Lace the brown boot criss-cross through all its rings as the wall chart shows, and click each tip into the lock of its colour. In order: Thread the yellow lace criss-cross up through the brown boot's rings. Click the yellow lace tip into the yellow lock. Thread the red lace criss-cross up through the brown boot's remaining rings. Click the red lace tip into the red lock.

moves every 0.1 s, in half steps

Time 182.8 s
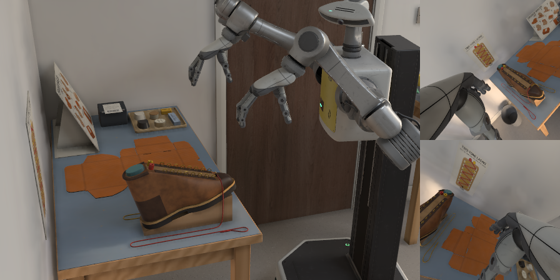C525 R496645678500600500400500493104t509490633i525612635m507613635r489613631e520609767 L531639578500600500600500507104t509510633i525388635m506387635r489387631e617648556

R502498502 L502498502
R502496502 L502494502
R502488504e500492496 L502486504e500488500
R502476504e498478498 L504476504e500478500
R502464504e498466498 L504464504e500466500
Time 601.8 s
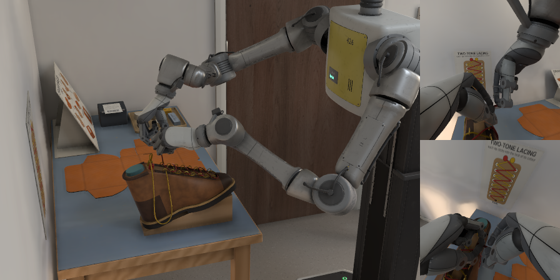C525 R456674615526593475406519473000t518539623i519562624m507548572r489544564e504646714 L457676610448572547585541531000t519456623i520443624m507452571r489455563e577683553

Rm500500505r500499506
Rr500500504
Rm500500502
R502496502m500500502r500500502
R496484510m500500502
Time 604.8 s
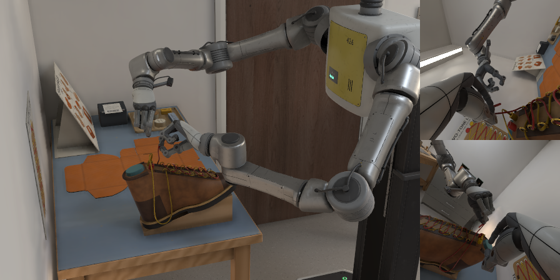C525 R447669620494595470517471406004t517536623i518566624m507547580r489544571e502638723 L458669600413549509529564429000t519456623i520443624m507452568r489453561e581671531

R500502488496466516500 L504498496470514519500t502489495i501509495
R500504488496466516500 L504500496471514521500
R500502490496468516500 L504502498469514521500
R502502490496472514500 L502502500468514519500
R502500492498478510500 L502502500470514519500t502491495i501507496
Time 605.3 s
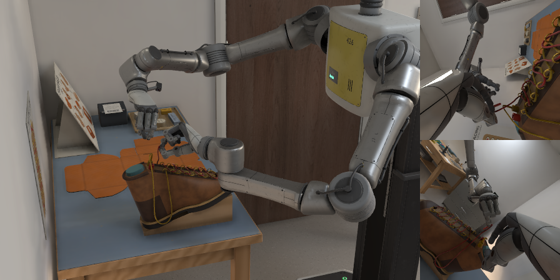C525 R447670617491593463548472417004t517536623i518566624m507547580r489544571e500637714 L458669599406534508509544411000t519456623i520443624m507452568r489453561e581670530

R502500496498486506500 L502504500470514519500t502490495i501508496
R502498500500492504500 L502506500468514519500t502489495
R502498500500498502500 L502504502469514521500t502490495
L502506502469514521500t502489495
L502506502468514519500
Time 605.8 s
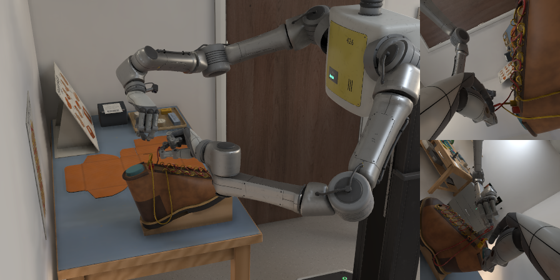C525 R446670616490592462554473421004t517536623i518566624m507547580r489544571e500637711 L458670600403519513491517402000t519456623i520443624m507452568r489453561e581671531

L502504500470514519500
L502506500470514519500t502490495
L502506500474512517500t502489495
L500504500478510513500t502490495
L498508500486506508500t502493497i500504498e490504512
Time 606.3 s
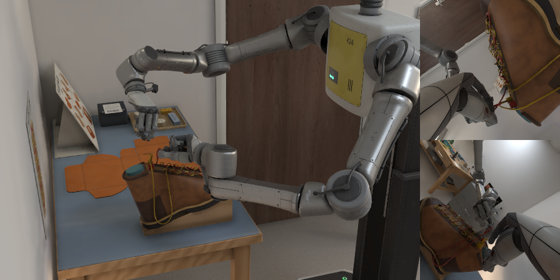C525 R446670616490592462554473420004t517536623i518566624m507547580r489544571e500636711 L458672600402507521479491403000t519456623i520443624m507452568r489453561e579669530

L496516500492504504500t502495497i500503498e494512518
L494518498496502502500m500500501r500500501
L490514498i500503499r500501501
L488504498t502494498m500500502
L488496496
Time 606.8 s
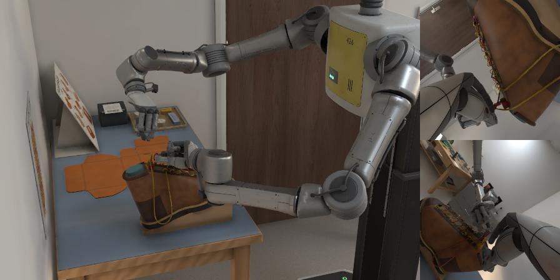C525 R446670616490592462554473420004t517536623i518566624m507547580r489544571e500636711 L456676599403506522477486404000t519456622i519442624m507452569r489454561e578671534

L492494496
R504498502
hold
hold
hold
Rt501507501i499507502m500500503r500500501
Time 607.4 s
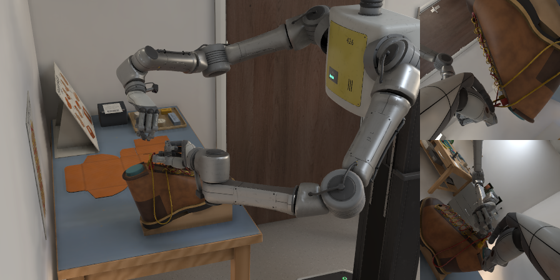C525 R446670616490592462554473420004t517536623i518566624m507547580r489544571e500637711 L454675599403506522477486404000t519455623i519442624m507452570r489454562e577671534

Rt504527501i497535507m499507529r500499516
Rt509551491i502566498m497550554r497520547
Rt511556480i506572481m499607532r493574553
Rt508540479i510548476m501608496r493604519
Ri508518488m499565474r496583489
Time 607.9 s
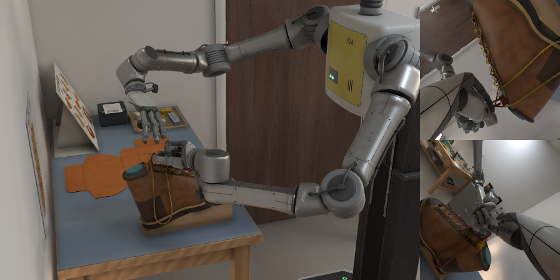C525 R446670616490592462554473420038t529599607i525650610m506656620r482631624e500637711 L454675599403506522477486404000t519455623i519442624m507452570r489454562e577671534

Rt501505495i505505495
Rt500499500i499491508m499497502r500508494
Rt498489502i492463524m499455524r500481511
Rt496473497i491429528m500404510r503431515
Rt494454485i494419516m502398469r507401480
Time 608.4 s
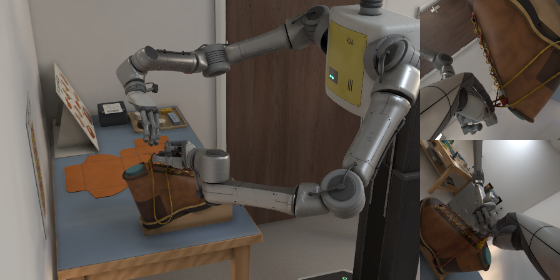C525 R446670616490592462554473420000t527583605i518599637m504587632r483599629e500637711 L454675599403506522477486404000t519455623i519442624m507452570r489454562e577671534

Rt495458483i499441502m503436446r507423446
Rt498477485i502463495r505467452
Ri501486497
Rt500498499i500495499m500499496r500499493
Rt500498499r500500495
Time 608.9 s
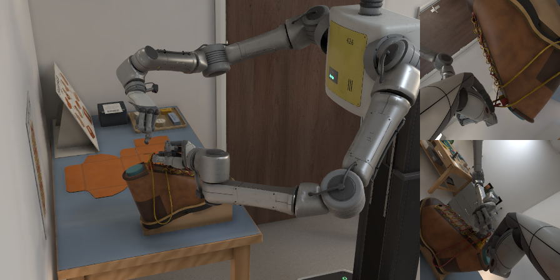C525 R446670616490592462554473420000t523549589i519553635m507547581r490543574e500637711 L454675599403506522477486404000t519455623i519442624m507452570r489454562e577671534

R508496492502504500500 L502502500500498496500
R514494482502512502500t500499498i500498500 L500506500502498492500
R521490469504520502500t500499498i500501500 L500508500
R529488461506524502500e500500504 L500510500
R535486453506528504500i500501500e500500502 L500510500500500498500
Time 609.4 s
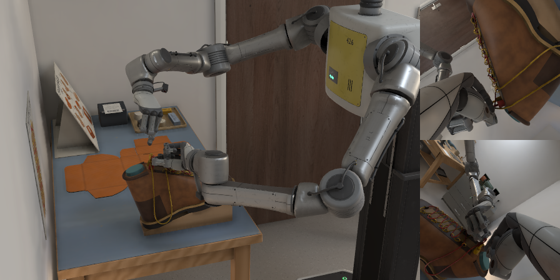C525 R450668609484593468542477412000t522547587i519549634m507547581r490543572e500637713 L454678598403509521478488403000t519455623i519442624m507452570r489454562e576670534

R535488447504532504500e500500498 L500508500
R531496451504528504500i500502501e500504488 L500504500
R521504461502522504500 Lt502494497i501504498r500500501
R509514476500514502500 Lt502493497i501505498m499500500
R500522490 Lt502492496i501506497m500500499r500499499
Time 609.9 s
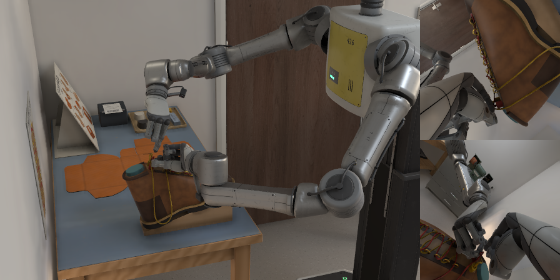C525 R455669599476594475524481405000t522547587i519551634m507547581r490543572e500638711 L453678598403510521478488403000t519455623i519442624m507452570r489454562e576670534

R498516500 Lt502491496i501507497m500500498
R500506502 Lt502490495i502508496
Lt502489495i502509496
hold
Lt502490495i501508496
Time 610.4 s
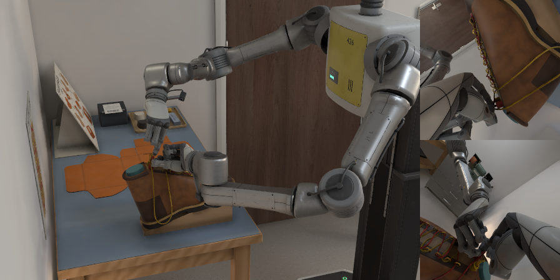C525 R455671599476594475524480405000t522547587i519551634m507547581r490543572e501640711 L453678598403510521478488403000t519455623i520442624m507452568r489453561e576670534

R500504500 Lt502492496i501506497r500500499
R498510500 Lt501494497i500504498
R498514500 Lt502495497
R498514500i499501500 Lt501496498i500503499m500500501r500501501
R498514500 Lm500500502r500501503
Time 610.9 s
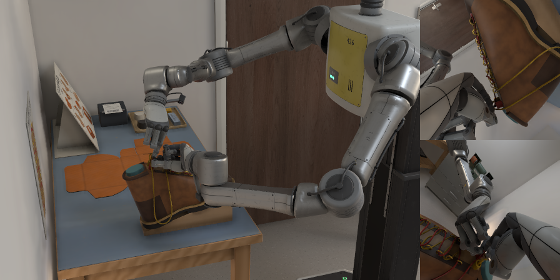C525 R454674599476594474524480405000t522547587i519550634m507547581r490543572e501641710 L453678598403510521478488403000t519456623i519442624m507452569r489454561e576670534

R496514500 Lt501496498i500502499m500500503r500501503
R496516500 Lm500501503r500501503
R494520500i499503501 Lt501497498m500501503r500501502
R496520502i499503501 Lm500500503r500501502
R496520502502500500500 Lt501497499r500500502
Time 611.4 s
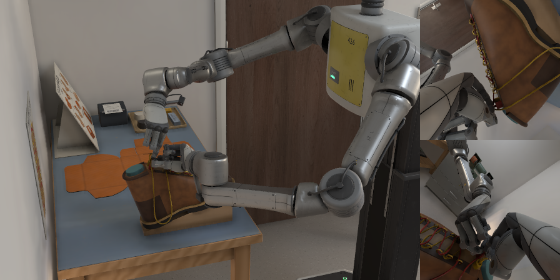C525 R453675599476594474524480405000t522547587i519548633m507547581r490543572e501641709 L453679598403510521478488403000t519456622i519441624m507453573r489456565e576670535

Ri499504501 Lt501497499
Lm499500502
R500508502 Lr500500501
R504492504i498508503
R508472508i498509503
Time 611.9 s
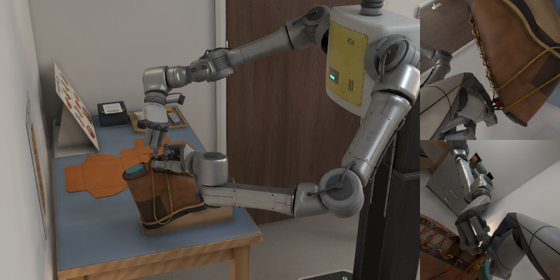C525 R454673599476594475524481405000t522547587i519551634m507547581r490543572e501641710 L453679598403510521478488403000t519456622i519441624m507453575r489455567e576670535

R512454512500498500500i499506502
R507458524498488500500 L504494502
R493476538496478498500i500498499 L506488502
R477494551494472496500i501497499 L506484504
R469506555494470496500 L506484504
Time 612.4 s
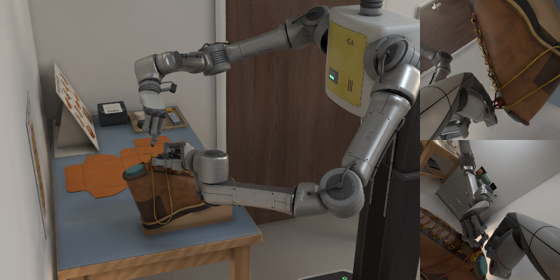C525 R452667606480593470536479409000t522547587i518553635m507547581r490543572e500637714 L454677598403510521478488403000t519456623i519441624m507453575r489455567e576670533

R471510551494470496500i500498500 L506484504
R477510543496474496500 L506484502
R485506532496480498500i500499500 L506488502t500498499
R491504522498486498500 Lm500500501
R494500512
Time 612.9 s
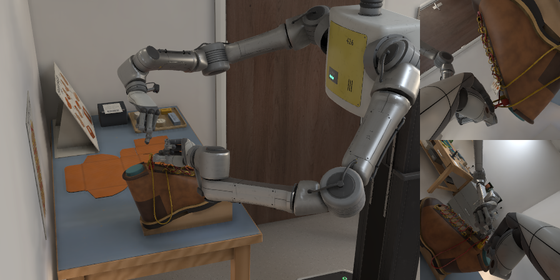C525 R447670616490592463554473420000t522547587i519551634m507547581r490543572e499636712 L454675599403510521478488403000t519455622i519442624m507453575r489455567e576668532

R498498504500498500500
R502498502
hold
hold
hold
R510490516 Lr500501501
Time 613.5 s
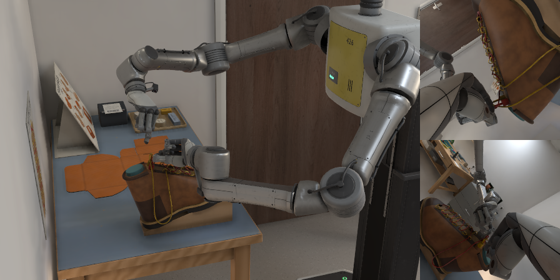C525 R447670617490592463554474420000t522547587i519552634m507547581r490543572e499635712 L454675599403510521478488403000t519455622i519442624m507453575r489455567e576668532

R521478533 Lt499503500i500498500m500500502r500501502
R531466555 Lt498510500i499491500r500501503
R540460571e512488574 L506496502t498513500i499488500m500500502r500500504
R542458573 L518496500m500500502
R538462567 L530496495i499496500m500500502
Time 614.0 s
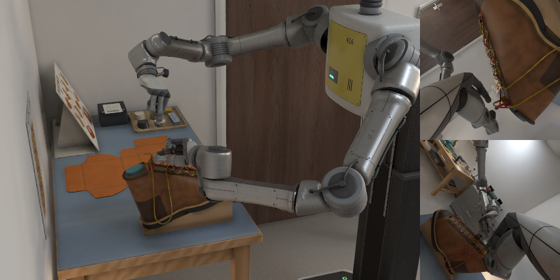C525 R455661632489592462554474420000t522547587i519552634m507547581r490543572e503634730 L457674599403510521478488403010t517468622i518430624m507453578r489456571e577668531

R529470549 L540494489m500500502
R521480531 L542490483
R510488516 L541482473
L543474463
L549462449
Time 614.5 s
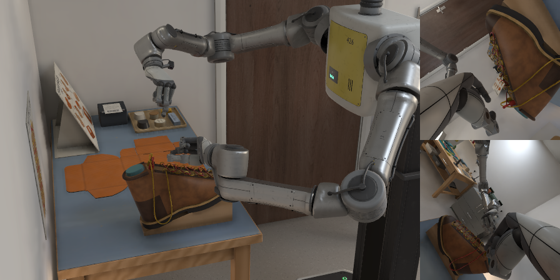C525 R458657638490592462554474420000t522547587i519552634m507547581r490543572e505632738 L467670592403510521478488403011t517469622i518430624m507453580r489456572e586666523

L554456439
L553456443
R504498500 L545460451
L531472463
L519482475
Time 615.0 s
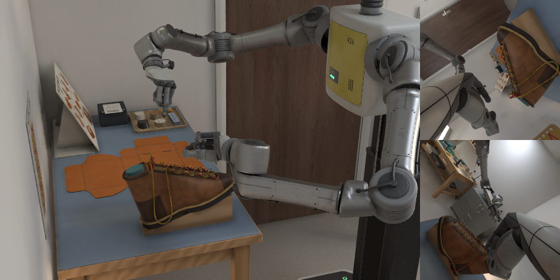C525 R458657638490592462554474420000t522547587i519552634m507547581r490543572e505632738 L478661578403510521478488403011t517469622i518430624m507453580r489456572e598659512

L510490490
L504494498
hold
hold
hold
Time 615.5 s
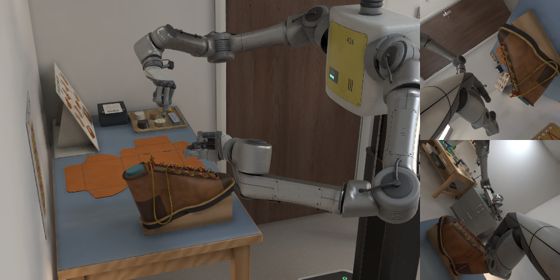C525 R458657638490592463554474420000t522547587i519552634m507547581r490543572e505632738 L479660577403510521478488403011t517469622i518430624m507453580r489456572e600658511

hold
hold
hold
hold
hold
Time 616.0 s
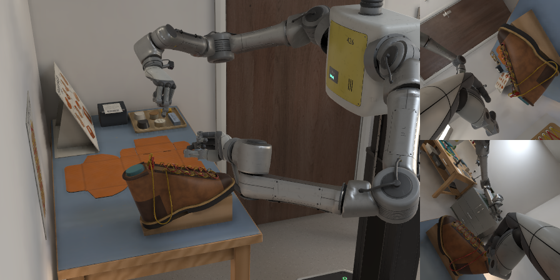C525 R458657638490592463554474420000t522547587i519552634m507547581r490543572e505632738 L479660577403510521478488403011t517469622i518430624m507453580r489456572e600658511

done
